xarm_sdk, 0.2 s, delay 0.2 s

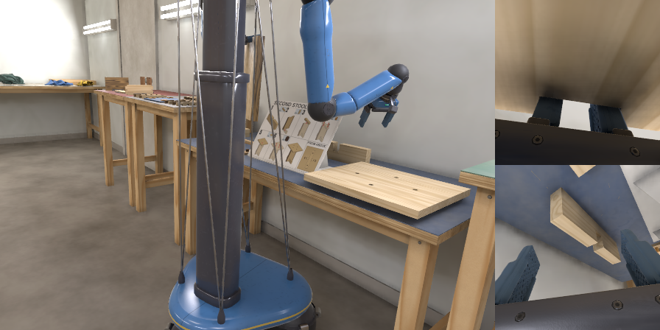R 441 -329 909, 34 38 -86, -75 66 0, 94. L 555 343 1259, 78 -59 23, 60 80 0, 31. Base. Camera -1008 -762 1089, 78 57 -26, 60 -80 4
right.set_servo_cartesian([441.5, -328.7, 908.6, -180.0, 30.5, -131.3])
right.set_gripper_position(850)
left.set_servo_cartesian([554.7, 343.0, 1258.9, 0.6, 76.9, -36.5])
left.set_gripper_position(279)
base.move(0.0, 0.0, 0.0)

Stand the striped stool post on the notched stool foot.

right.set_servo_cartesian([439.9, -330.1, 909.0, -180.0, 30.7, -131.3])
left.set_servo_cartesian([612.9, 285.8, 1263.3, 2.4, 78.1, -46.2])
left.set_gripper_position(411)
base.move(0.2, 0.0, 0.0)
